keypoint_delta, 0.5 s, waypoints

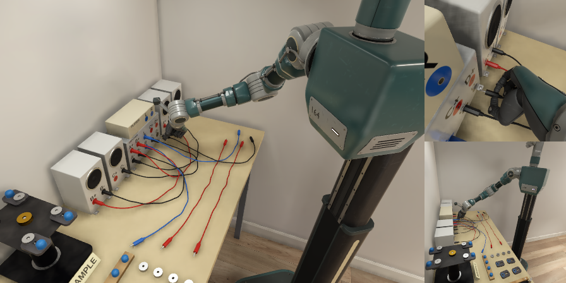R -165 751 1005, -45 89 -6, 34 24 91, 2, tips 17 34 107, 19 57 108, 7 45 63, -10 43 57, -22 42 51. Base. Camera 776, 3 60 80, 100 -4 0

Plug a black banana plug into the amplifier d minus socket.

R494499502502501505500499496t500505498i501496498m500500500r500500500l500500500 B500500500
